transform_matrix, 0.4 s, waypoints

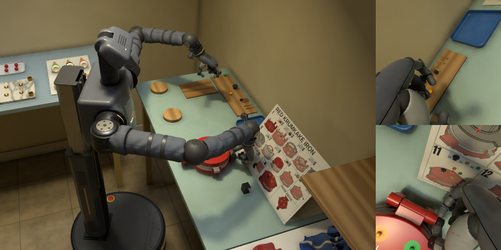R 579 -35 49, -62 2 -79, 77 21 -60, 3, tips 18 33 107, 18 59 108, 7 44 65, -10 41 57, -22 41 52. L 458 403 179, 1 -1 -100, -99 10 -1, 29, tips 16 -16 110, 16 -76 109, 7 -43 74, -10 -40 66, -21 -39 59. Base. Camera 373 -1249 1295, -1 75 -66, 100 4 4
right matrix: -0.147 0.772 -0.619 0.579 0.978 0.205 0.023 -0.035 0.145 -0.602 -0.785 0.049; gripper: 0.003; thumb: 0.018 0.033 0.107; index: 0.018 0.059 0.108; middle: 0.007 0.044 0.065; ring: -0.010 0.041 0.057; little: -0.022 0.041 0.052
left matrix: -0.103 -0.995 0.014 0.458 -0.995 0.103 -0.008 0.403 0.006 -0.014 -1.000 0.179; gripper: 0.029; thumb: 0.016 -0.016 0.110; index: 0.016 -0.076 0.109; middle: 0.007 -0.043 0.074; ring: -0.010 -0.040 0.066; little: -0.021 -0.039 0.059
base: 0.000 0.000 0.000

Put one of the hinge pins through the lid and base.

right matrix: -0.149 0.770 -0.620 0.580 0.978 0.207 0.022 -0.037 0.145 -0.603 -0.784 0.051; gripper: 0.013; thumb: 0.018 0.027 0.107; index: 0.018 0.067 0.108; middle: 0.007 0.043 0.069; ring: -0.010 0.040 0.061; little: -0.021 0.040 0.055
left matrix: 0.166 -0.984 0.066 0.482 -0.985 -0.168 -0.035 0.408 0.046 -0.059 -0.997 0.162; gripper: 0.014; thumb: 0.017 -0.026 0.107; index: 0.017 -0.069 0.107; ring: -0.010 -0.040 0.065
